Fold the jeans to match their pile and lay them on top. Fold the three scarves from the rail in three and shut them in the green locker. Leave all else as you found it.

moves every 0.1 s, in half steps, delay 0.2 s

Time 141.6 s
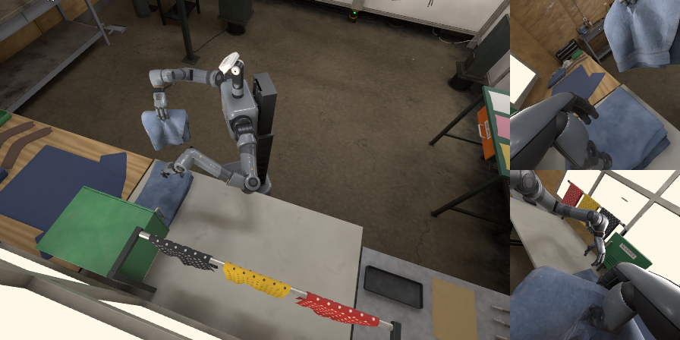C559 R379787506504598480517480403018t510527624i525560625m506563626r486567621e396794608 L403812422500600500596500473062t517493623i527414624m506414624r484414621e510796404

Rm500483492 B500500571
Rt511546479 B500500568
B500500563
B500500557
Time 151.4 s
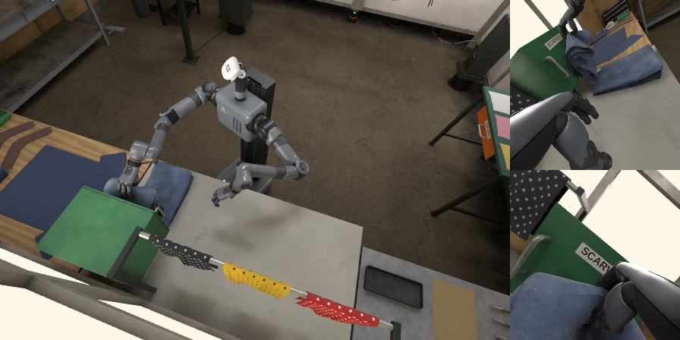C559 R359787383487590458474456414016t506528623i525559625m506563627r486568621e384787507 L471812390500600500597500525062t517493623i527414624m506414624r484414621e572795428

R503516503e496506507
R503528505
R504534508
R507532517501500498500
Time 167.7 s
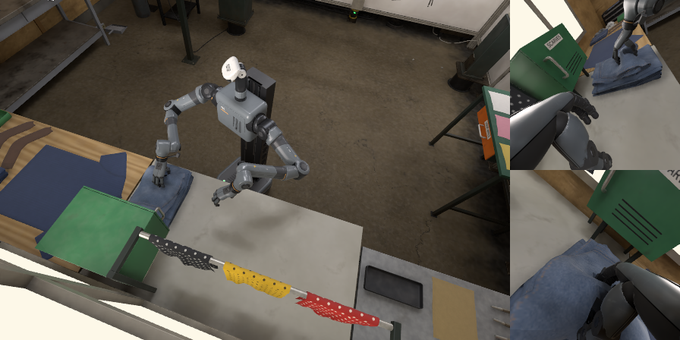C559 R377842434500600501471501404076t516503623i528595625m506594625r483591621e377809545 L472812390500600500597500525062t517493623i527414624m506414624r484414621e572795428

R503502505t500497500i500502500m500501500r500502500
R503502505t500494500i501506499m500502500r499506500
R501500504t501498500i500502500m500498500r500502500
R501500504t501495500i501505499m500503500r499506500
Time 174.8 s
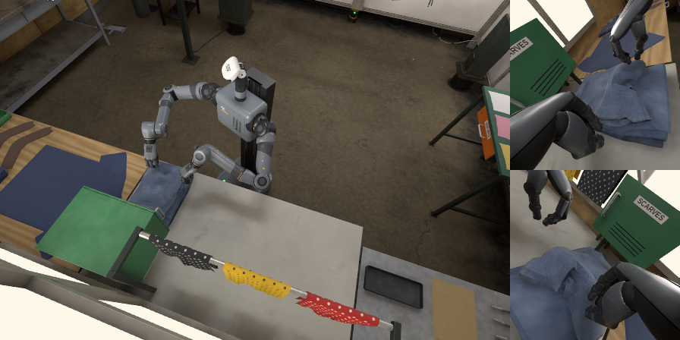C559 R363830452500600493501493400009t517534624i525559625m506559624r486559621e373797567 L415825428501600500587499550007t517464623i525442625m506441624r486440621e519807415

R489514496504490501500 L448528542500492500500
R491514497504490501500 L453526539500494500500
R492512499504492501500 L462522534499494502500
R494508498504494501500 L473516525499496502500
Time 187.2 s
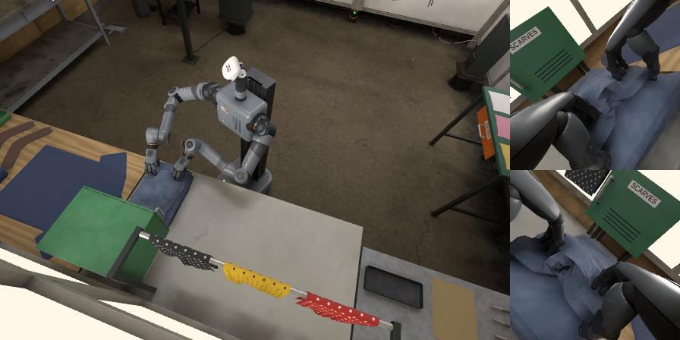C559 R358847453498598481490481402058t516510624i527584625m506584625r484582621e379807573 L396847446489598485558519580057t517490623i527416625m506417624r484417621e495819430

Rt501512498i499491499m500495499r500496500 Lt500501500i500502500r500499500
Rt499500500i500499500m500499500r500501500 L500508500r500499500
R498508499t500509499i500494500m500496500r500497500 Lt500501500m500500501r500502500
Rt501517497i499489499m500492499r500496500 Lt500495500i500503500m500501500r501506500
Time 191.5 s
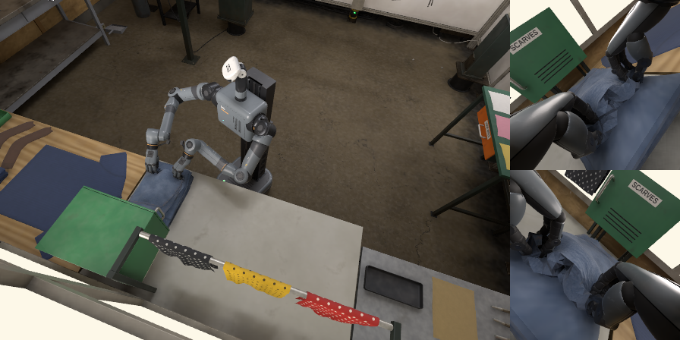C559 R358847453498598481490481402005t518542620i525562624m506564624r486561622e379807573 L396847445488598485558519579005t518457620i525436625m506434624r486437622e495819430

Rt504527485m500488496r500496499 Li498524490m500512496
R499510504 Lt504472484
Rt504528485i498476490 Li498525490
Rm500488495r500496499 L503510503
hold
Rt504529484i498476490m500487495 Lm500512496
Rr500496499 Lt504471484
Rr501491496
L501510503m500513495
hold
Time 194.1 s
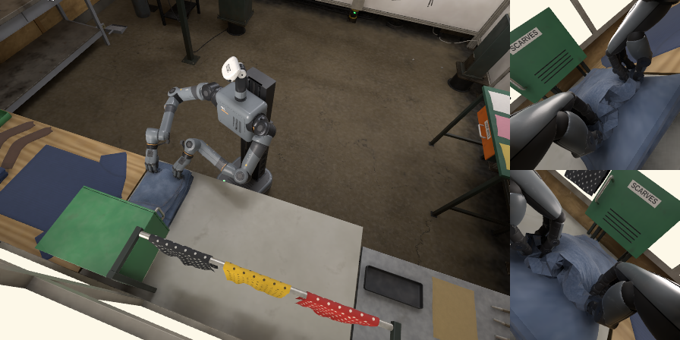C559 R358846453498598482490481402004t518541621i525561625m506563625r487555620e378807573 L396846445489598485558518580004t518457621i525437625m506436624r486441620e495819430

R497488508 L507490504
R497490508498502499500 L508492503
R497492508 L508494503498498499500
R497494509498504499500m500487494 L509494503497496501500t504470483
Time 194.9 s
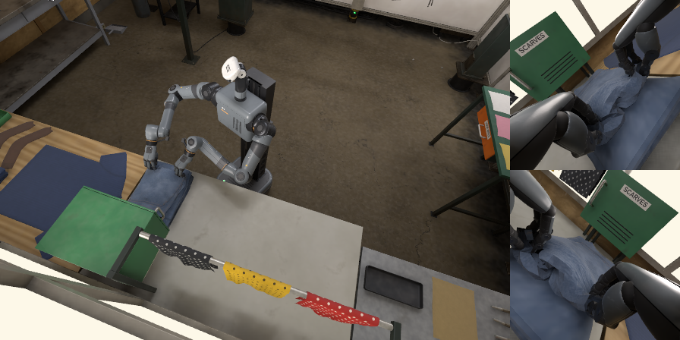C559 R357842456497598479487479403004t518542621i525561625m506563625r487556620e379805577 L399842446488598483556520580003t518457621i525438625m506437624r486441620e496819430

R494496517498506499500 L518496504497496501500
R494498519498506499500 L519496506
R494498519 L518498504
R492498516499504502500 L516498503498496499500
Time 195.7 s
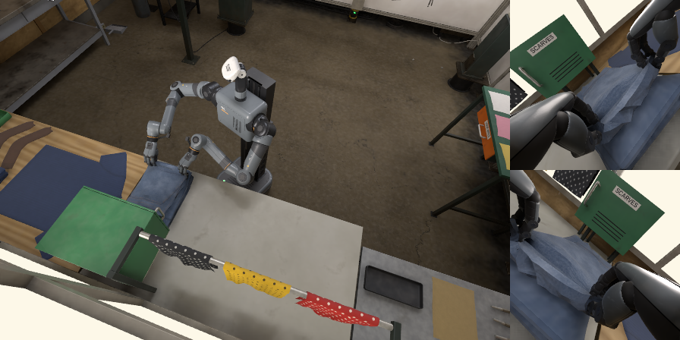C559 R356841462496597476482476405004t518542621i525561625m506563625r487555620e381803583 L405841448487597481554523581003t517457621i525438625m506436625r486442619e499821430

Lm500513494
R490500505501504503500
Rt505531483
hold
Ri498474489
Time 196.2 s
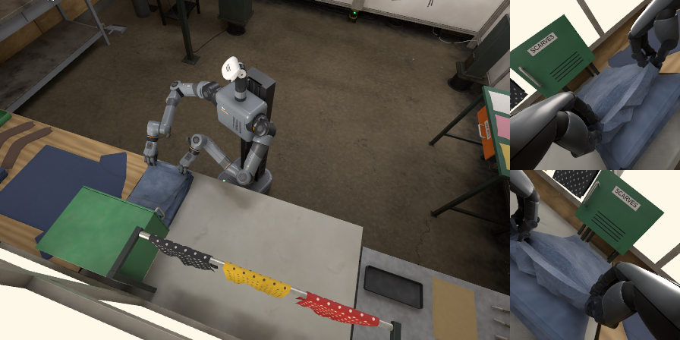C559 R356841462496597476482476405004t518542621i525561625m506563625r487555620e381803584 L405841448487597481554523581003t517456621i525438625m506436625r486442619e499821429

Rr500497499
hold
Rt505532482i498474488m500485494
Rr500497499
hold
Ri498473488
Rm500485493r500497499
hold
hold
Rr500497499
hold
hold
Rr500497499
hold
hold
Rr500497499
hold
hold
Rr500496499
hold
hold
Rr500496498
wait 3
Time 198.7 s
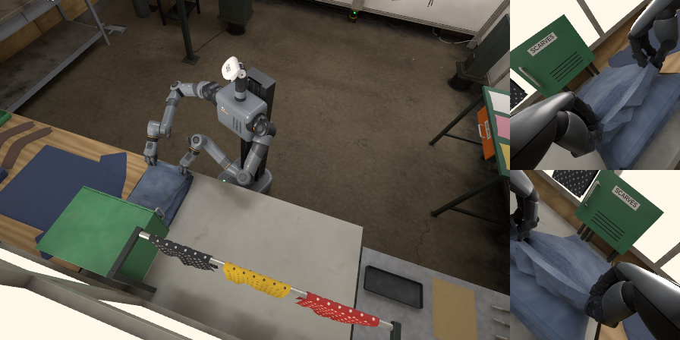C559 R356841462496597476481476405004t518542621i525561626m506563626r487551620e381803584 L405841448487597481554523581003t517456621i525438625m506436625r486442619e499821429

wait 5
R490502505499502502500 L507504498498498499500
R490504505 L507508498
R492508506499502504500 L505512497496498499500
R492510506497502503500 L506514496496496501500
R492512506497502503500 L506514496496496501500
R494512506 L506516496496498501500e504496495
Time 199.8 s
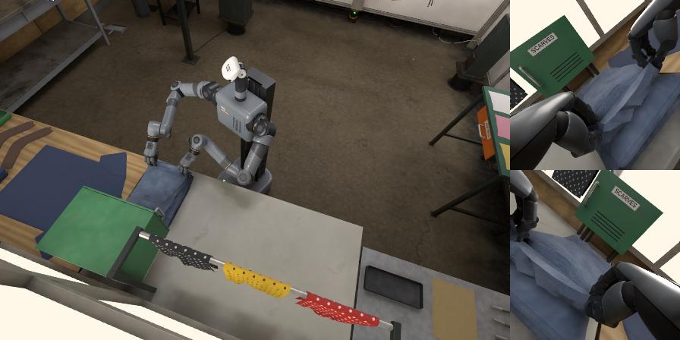C559 R356842462496597475481475405004t518542621i525561626m506563626r487551620e382804584 L405842448486597480554524581003t517456621i525438625m506436625r486442619e499821430

R492512504499502504500 L505514497496498501500
R492510504497502503500 L504512495496498499500
R492510504 L504512495
R492508504 L504510495498498499500
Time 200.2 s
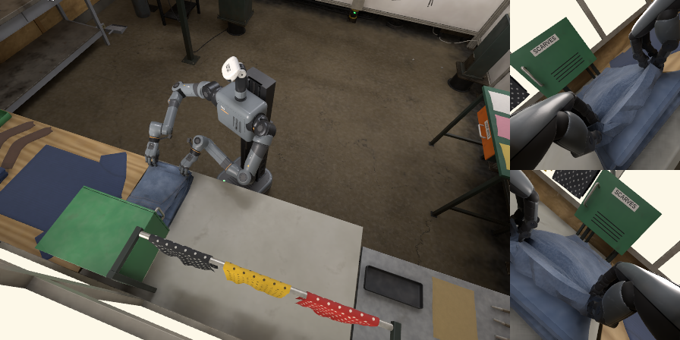C559 R356844462494596472482472406004t518542621i525561626m506563626r487551620e383806585 L405844448484596477553529580003t517456621i525438625m506436625r486442619e500821429

hold
hold
hold
hold
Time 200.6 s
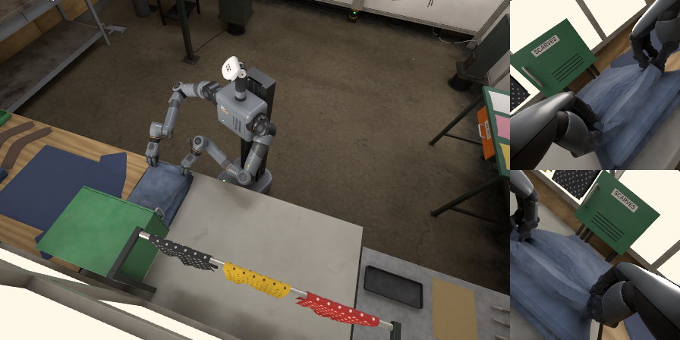C559 R356845463494596471481470406004t518542621i525561626m506563626r487551620e384807586 L405845448483595476553530580003t517456621i525438625m506436625r486442619e500821429

R494504506t504528485i498477490m500487494r500500499 L505506497t504475486i498522491m500511495r500500501
R495502509t501509496i499491496m500497497r499510501 L506504502t502494497i499508497m500502498r499493501
R495500509t499485502i501509499m500509499r499516501 L508502503t500517502i501492499m500492499r499488501
R493500508t499476502i501515499m500512499r498519501 L506500502t500525503i501486500m500489500r499484501
R496498507t499474501i501516499m500513499r499514501 L503498503t500527502i501484500m500489500r499488501
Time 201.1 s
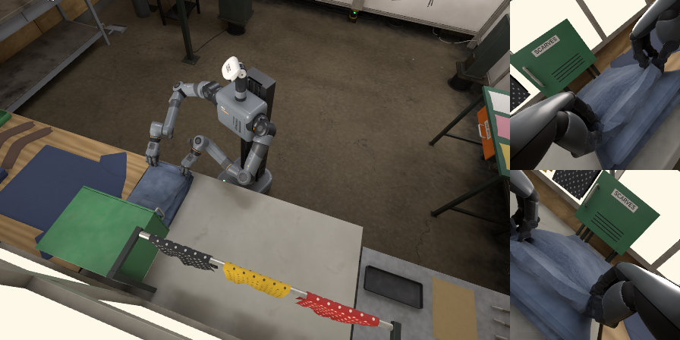C559 R356845463494596471481470406006t518541621i525562625m506565625r487556620e384806587 L405845449483595475553530580005t517458621i525438625m506435625r486439620e500822429

R501496504t500482501i501513500m500507500r499511500 L501496504m500493500
R503496503t500494500i500504500m500502500 L501496503t500506500i500497500m500498500r500497500
R501494503t500501500i500499500 L501494503t500499500i500501500
R502494501t500503500m500499500r500501500 L499494502
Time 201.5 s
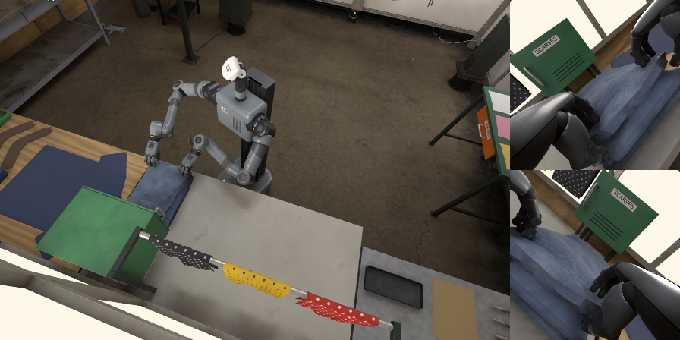C559 R356845465493596472481471406046t517515623i526579624m506577624r485574621e385805588 L406845450484596475552529580045t517485623i526422624m506423625r485425621e500822430

R502494501i500498500 L499494502
R502494501 L500494500
R500492500t500497500i500503500m500503500r500503500 L500492500t500503500i500497500m500497500r500497500
R500482500t500491500i501509500m500509500r499509500 L503482499503502497500t500509500i501491500m500491500r499491500
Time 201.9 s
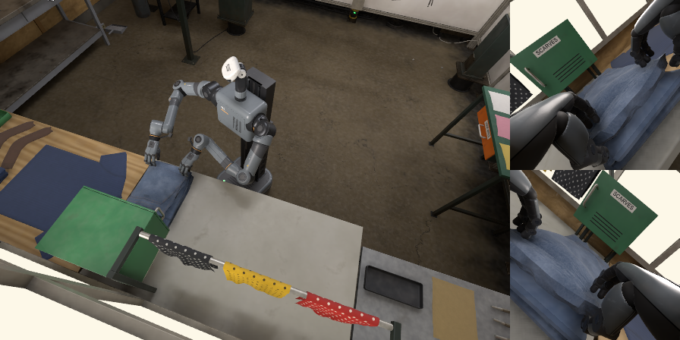C559 R356843465493596472481471406042t517517623i526576624m506576624r485576621e384805588 L406844450484596475552529580042t517483623i526424624m506424625r485424621e499822430

R500470500t500490500i501509500m500510500r499510500 L505468497506506494500t500510500i501490500m500490500r499490500
R499456497498502499500 L511456493509508490500
R499446496 L515448488512510489500
R501446496497500501500i500501500 L521448486511514491500e514482477
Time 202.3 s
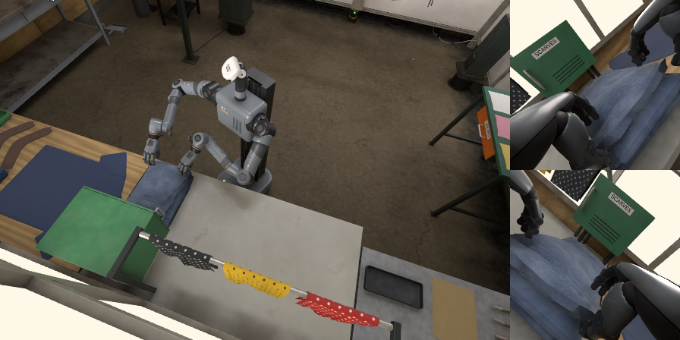C559 R356838465493596472481471406059t517510624i527584625m506585624r484585621e384802589 L407839450486597479556525579059t517490623i527415625m506415625r484415621e499821429

R502452494496500501500 L527452483506516494500e525482475
R505454491494500500500 L535458478504514495500e535486476
R506456489493500502500 L540462473506514496500e544488476
R508460488493500502500 L546466469506516496500
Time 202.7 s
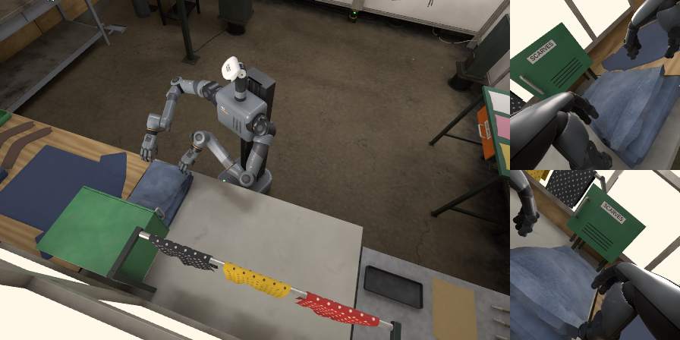C559 R356828464493595469480469407062t517507623i527586624m506586624r484586621e382798589 L411829447490599486564517575062t517493623i527414624m506414625r484414621e502818425

R511466487 L551468466503516497500
R511472487496500501500 L549476466503512497500
R508478488495500503500 L544484470503510497500
R507486492496500501500 L535490476503508497500
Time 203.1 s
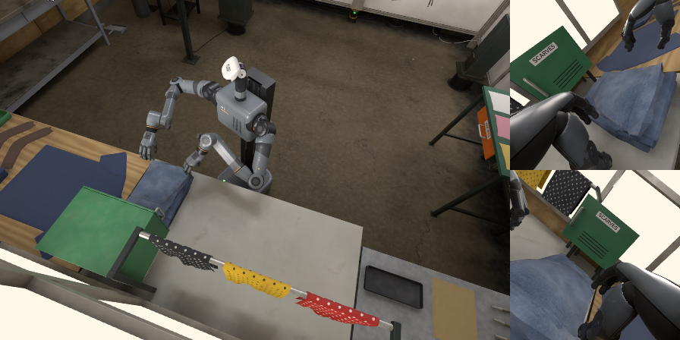C559 R358819461492593465481464409062t517507623i527586625m506586624r484586621e381797588 L423820440492599491573512567063t517493623i527414624m506414625r484414621e514815420

R504492493 L527494483503506497500
L513498492
L503498497
hold
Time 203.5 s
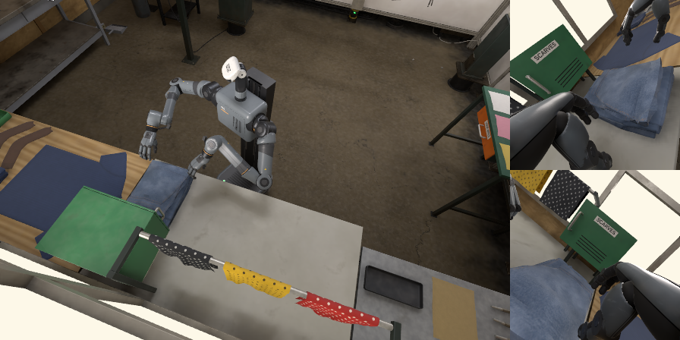C559 R359816459492592463481462410062t517507623i527586625m506586624r484586621e381798586 L430818435494600493577509563063t517493623i527414624m506414625r484414621e525815419

hold
R507494492495502496500t500504500i500497500m500497500r500497500 L514496490
R513488481491506489500t500509500i499491500m500492500r501491500 L528492478499500502500
R519482468489512482500t500512500i499488500m500488500r501488500 L542486468499500504500e525566551
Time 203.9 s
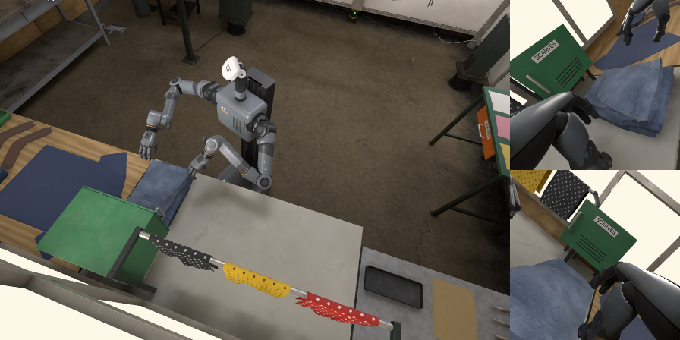C559 R359816459492592462480461410062t517507623i527586625m506586624r484586621e380798586 L430818435494600493577509563063t517493623i527414624m506414625r484414621e525815419

R522480459486516479500i500495500m500498500r501494500 L552480458496500505500e486638620
R523480457484516478500t500499500i500499500m500499500r500499500 L558484452497498503500e453642655
R523480457485516476500t500502500i500498500m500497500r500498500 L558486452497496501500e433602653
R524478453485516476500t501510498i499492499m500494499 L555486455497496501500e423560632
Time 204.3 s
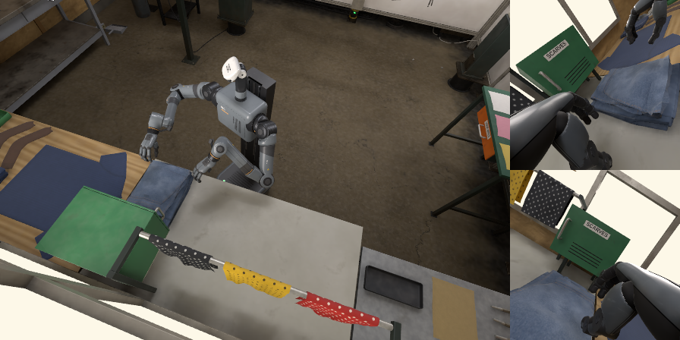C559 R364812451501589454466457416042t517518624i526576625m506578625r485576621e381806580 L440815427490599492577512562063t517493623i527414624m506414625r484414621e528829431

R524478451485516476500t500501500i500498500m500498500r500498500 L552486456496498501500e419530606
R525480449483516475500t500504500i500498500m500499500r500499500 L550488457495498503500e423510580
R526480447482518477500t499497501i500502501 L547488459e429498557
R526482447484518478500m500499500 L542486461497498501500e438488534
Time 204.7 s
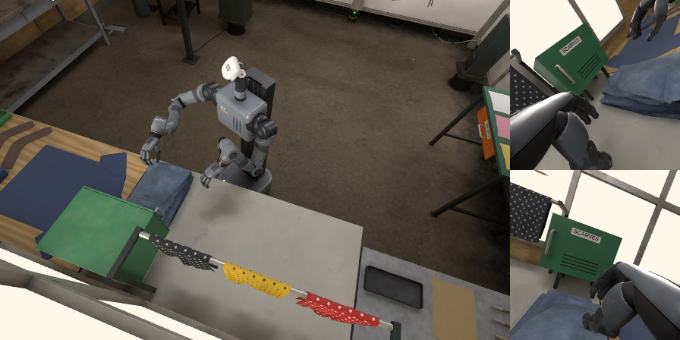C559 R369807440510581443448455427035t517522623i526572624m506575624r485575621e383816569 L452811417488599490576515564063t517493623i527414624m506414625r484414621e513844460

R528482446485516476500t500498500i500501500 L537488466497498501500e453486516
R528482446485516476500t500499500 L527492475497498501500e473490506
R525484449486516479500 L513496487e490496499
R517490468489510488500
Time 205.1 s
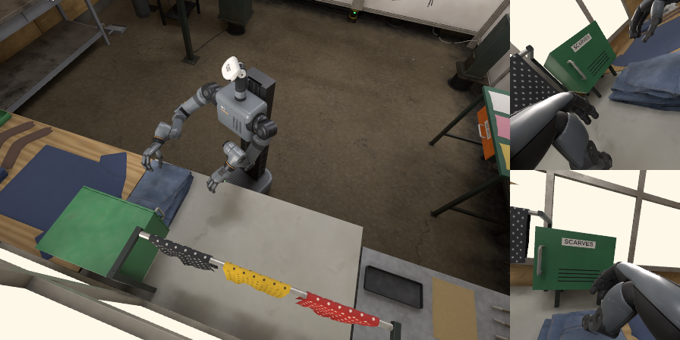C559 R375803428516571432431458440037t517520624i526573625m506574624r485574621e388825554 L461809409487598489574518565063t517493623i527414624m506414625r484414621e499843468

hold
L499498504
hold
hold
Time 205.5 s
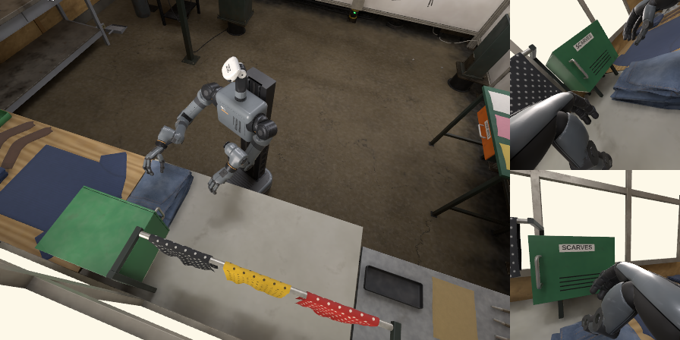C559 R378801422517566427425461447038t517520624i526574625m506574624r485574621e393830545 L462809408487598488574518565063t517493623i527414624m506414625r484414621e498842468

hold
R506496487497502495500 L506502487499498502500e515504488
R511494472493506489500 L513502475499496502500e532506473
R519490454490510484500 L520504458497494501500e546506463
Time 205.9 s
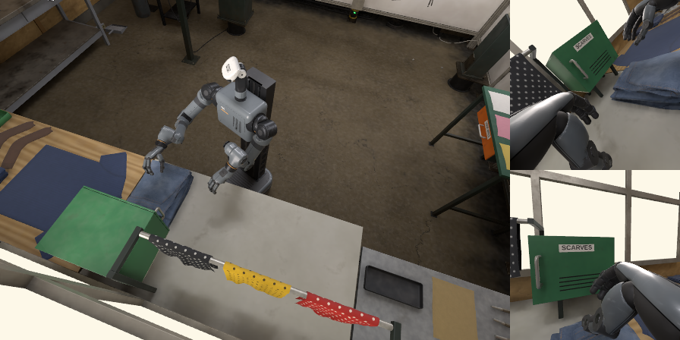C559 R378800422517565426425461447038t517520624i526574625m506574624r485574621e393830546 L462809408486598488574518565063t517493623i527414624m506414625r484414621e498842468

R526488441488514479500 L526506447497490501500e556506457
R530488436486516479500 L529506444499490502500e561504457
R529488438486516479500 L527506444499490502500e562500459
R526486439486516479500e539498439 L526506446497490503500e564498464
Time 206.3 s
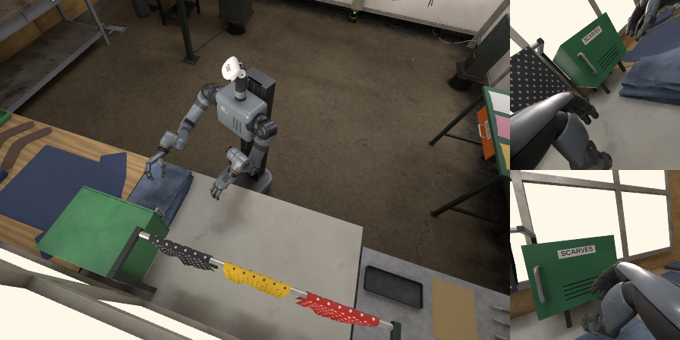C559 R382798411519556420416468457038t517520624i526574625m506574624r485574621e399832535 L466809398486598486570520569063t517493623i527414624m506414625r484414621e508844461

R526486439486516479500e519486447 L526506446497490503500e568494468
R527486437484516478500e505476453 L526504446497488503500e557492473
R529488438484514478500e500470454 L526504446497488503500e533492482
R528488440487514477500e501468452 L526504446497490501500
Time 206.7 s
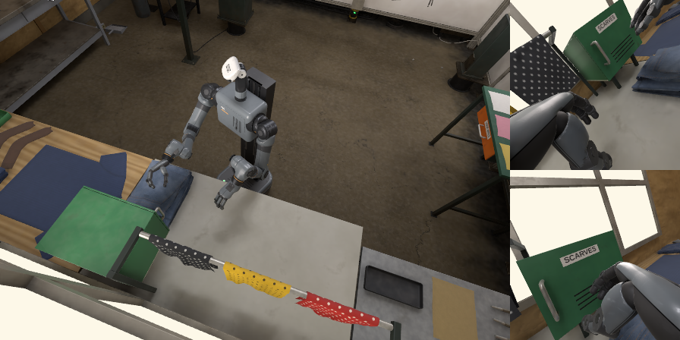C559 R388794397517544412407479471038t517520624i526574625m506574624r485574621e407831521 L472810386486598484564522573063t517493623i527414624m506414625r484414621e522843452

R526486441486514479500e501464452 L526504447497490501500
R524488447487514481500e502464456 L522504452497492501500
R521490456489512484500e504468463 L519504460497494501500
R515492467492508487500e504474470 L514504471497494501500
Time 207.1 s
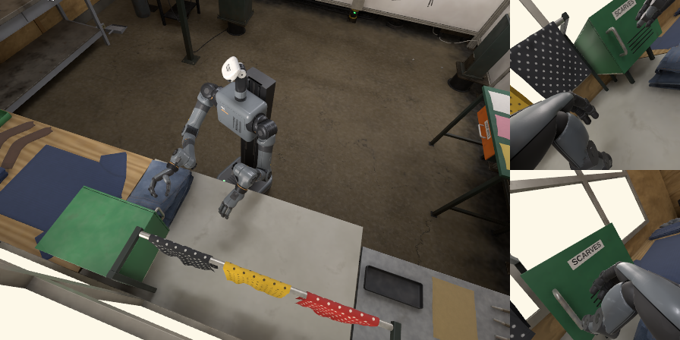C559 R394791383513532406402492483038t517520624i526574625m506574624r485574621e407824511 L478811374486597481558524578063t517493623i527414624m506414625r484414621e526841448

R510494476495506490500e502482480 L511502480
R504498489e501490490 L506500489500498500500
L501498498500498500500
hold
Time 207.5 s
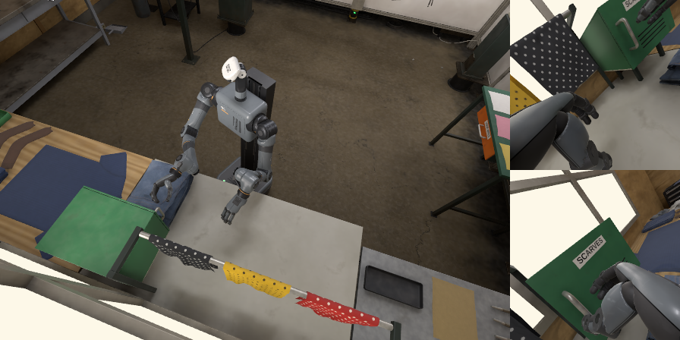C559 R397790376510525404401500490038t517520624i526574625m506574624r485574621e408818504 L481812367486597480555525580063t517493623i527414624m506414625r484414621e527840446

L499500502
hold
R499500496
R499502491e492490497
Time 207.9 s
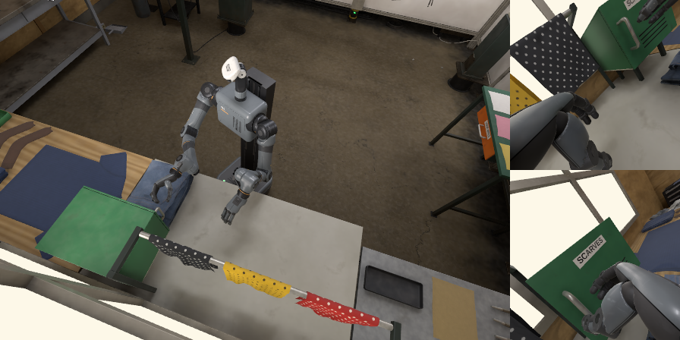C559 R397790376510525404401500490038t517520624i526574625m506574624r485574621e408818503 L481812368486597480555525580063t517493623i527414624m506414625r484414621e527840446

R499502491e489488496
R497502491e492490497
R497504491498500499500e495492496
R497502491e497492497
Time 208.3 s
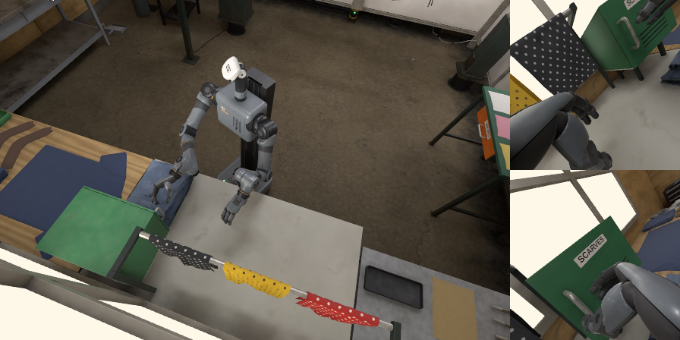C559 R396790374510525404401500490038t517520624i526574625m506574624r485574621e406816503 L481812367486597480555525580063t517493623i527414624m506414625r484414621e527840446

R497502491499500502500e497492495
R497504491e500492494
R497504491
R499502489
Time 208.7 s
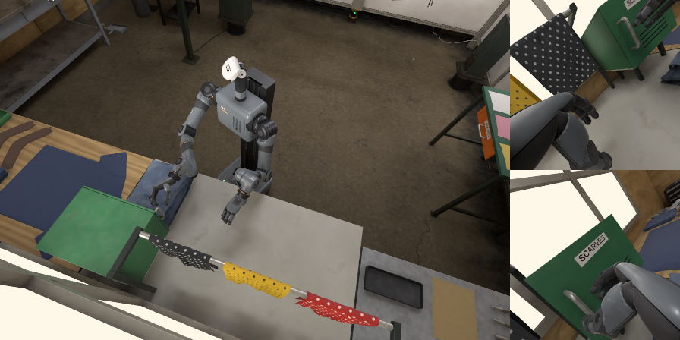C559 R395791372510525404401500490038t517520624i526574625m506574624r485574621e406814502 L481812367486597480555525580063t517493623i527414624m506414625r484414621e527840446

R499502489
R499502489
R501502490
R501502490
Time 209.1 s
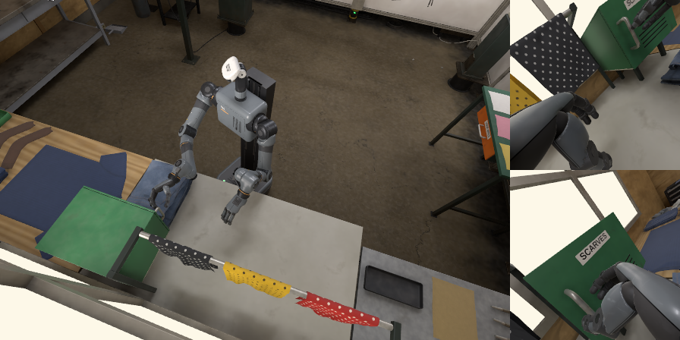C559 R395791369510525404401500490038t517520624i526574625m506574624r485574621e406813500 L481812367486597480555525580063t517493623i527414624m506414625r484414621e527840446

R501504490
R501502490
R501502490
R503502491
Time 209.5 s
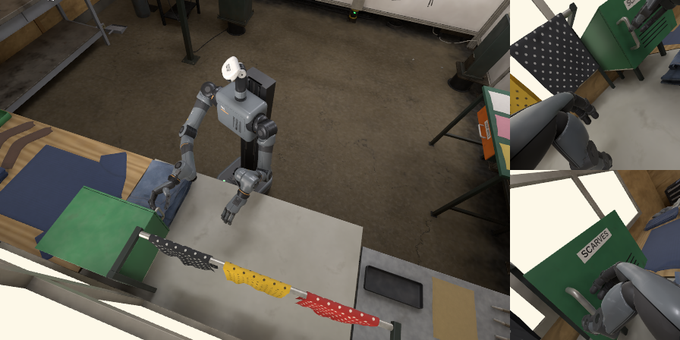C559 R395792367510525404401500490038t517520624i526574625m506574624r485574621e408812499 L481812367486597480555525580063t517493623i527414624m506414625r484414621e527840446

R503504491
R503502491
R503502491
R503500492
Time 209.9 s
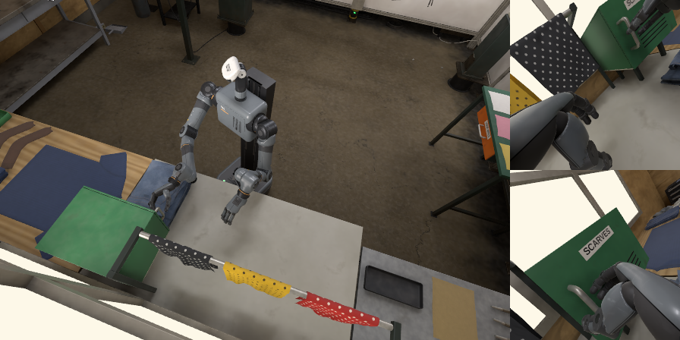C559 R396793365510525404401500490038t517520624i526574625m506574624r485574621e409811497 L481812367486597480555525580063t517493623i527414624m506414625r484414621e527840446

hold
hold
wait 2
Rt500502500i500498500m500498500r500498500
Rt500505500i500495500m500495500r500496500
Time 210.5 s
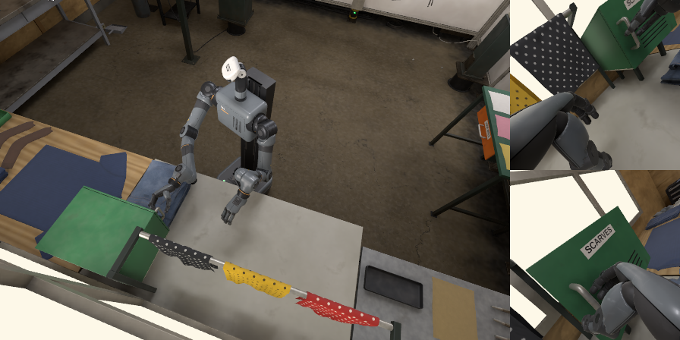C559 R396793363510525404401500490038t517520624i526574625m506574624r485574621e410810496 L481812367486597480555525580063t517493623i527414624m506414625r484414621e527840446

Rr500496500
Rt500504500i500495500m500495500r500496500
Rt500504500i500495500m500495500r500496500
Rt500504500i500495500r500496500
Rt500504500i500495500m500495500r500496500
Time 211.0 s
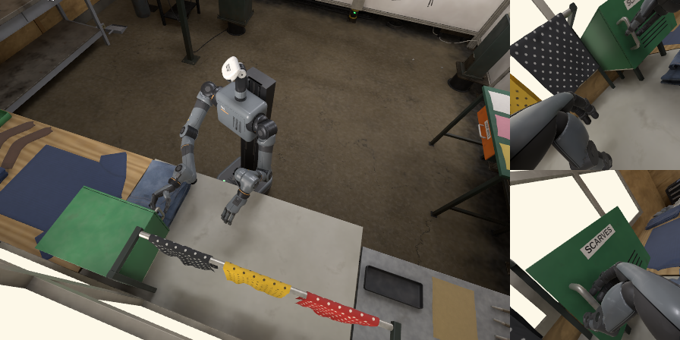C559 R396793363510525404401500490029t517524624i526569625m506570624r485571621e410810496 L481812367486597480555525580063t517493623i527414624m506414625r484414621e527840446

Rt500504500i500495500m500495500r500496500
Rt500504500i500495500m500495500r500496500
Rt500504500i500495500m500495500r500496500
Rt500504500i500495500m500495500r500496500
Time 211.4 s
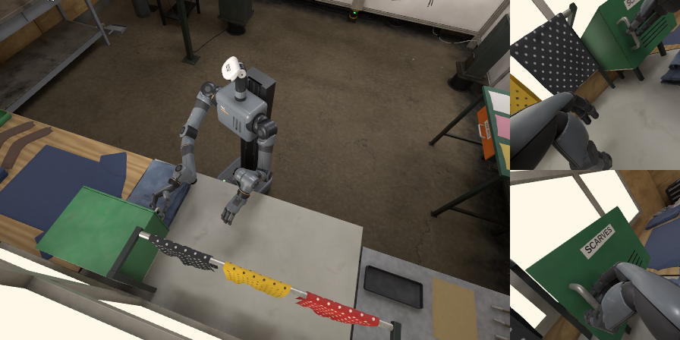C559 R396793363510525404401500490018t517529624i525563625m506563624r486565621e410810496 L481812367486597480555525580063t517493623i527414624m506414625r484414621e527840446

Rt500505500i500495500m500499500r500496500
Rt500505500i499494500m500501500r500496500
Rt500501500i500498500m500499500r500495500
Rt501513496i499492497m500494498r501492500
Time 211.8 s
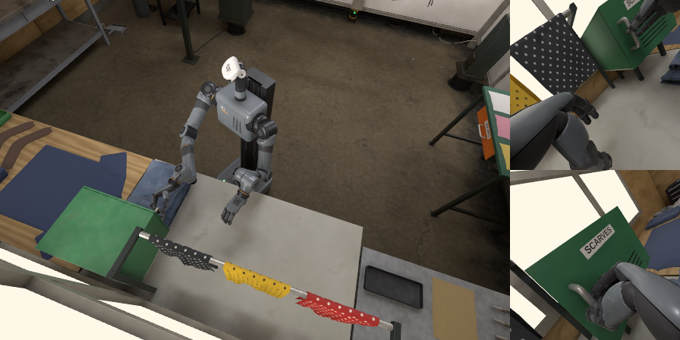C559 R396793363510525404401500490009t517533624i524558625m506559625r486561621e410810496 L481812367486597480555525580063t517493623i527414624m506414625r484414621e527840446

Rt503527488i499483492m500490496
Rt506538479i498477488m500487494r500494498
Rr501492497
Rt506538480i498478489m500488495
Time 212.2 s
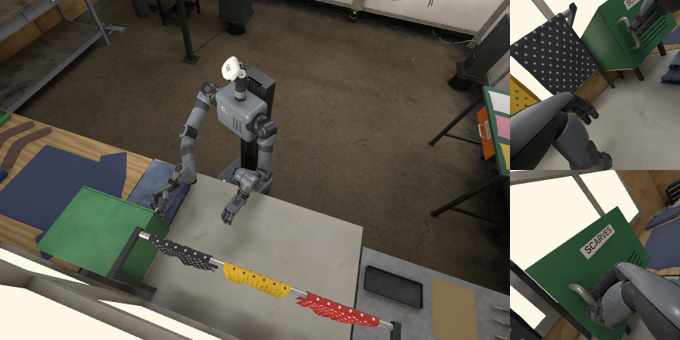C559 R396793363510525404401500490005t517535624i524556625m506558625r487556622e410810496 L481812367486597480555525580063t517493623i527414624m506414625r484414621e527840446

Rt506537480r501493497
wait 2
R503500503
R503500505
R503500509m500487494r500494498
R503500511
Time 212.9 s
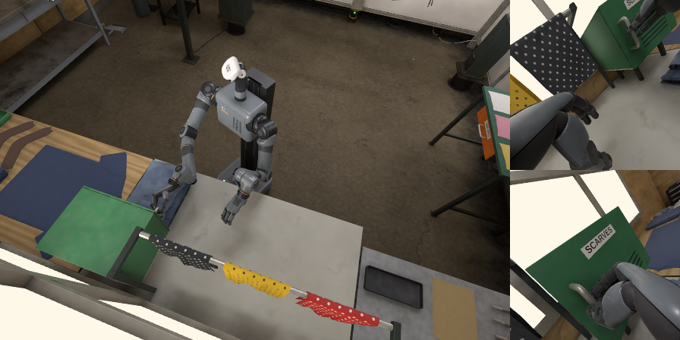C559 R396793363510525404401499490003t517537623i524555624m506558625r487556621e410809496 L481812367486597480555525580063t517493623i527414624m506414625r484414621e527840446

R504498512499498497500
R504498514
R504500514
R503500511498498499500
